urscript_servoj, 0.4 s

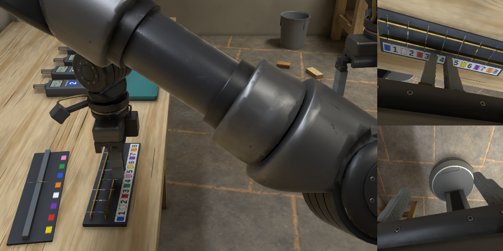R joints 141 -13 -130 97 -30 43 -154, 455 44 1004, 0 0 -100, 0 -100 0, 110. L joints -32 126 9 108 -53 22 32, 428 520 902, 0 -4 -100, 99 -11 0, 14. Torso joints 637. Camera -256 475 1397, 85 -11 -51, -12 -99 0
servoj([2.4666, -0.2238, -2.2739, 1.6989, -0.5258, 0.7574, -2.6923]) # right
rq_move(0) # right
servoj([-0.5508, 2.2040, 0.1505, 1.8884, -0.9189, 0.3895, 0.5627]) # left
rq_move(223) # left
set_torso([0.637])

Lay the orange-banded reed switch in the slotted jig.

servoj([-0.5246, 2.1982, 0.0720, 1.7181, -0.9467, 0.4668, 0.4141]) # left
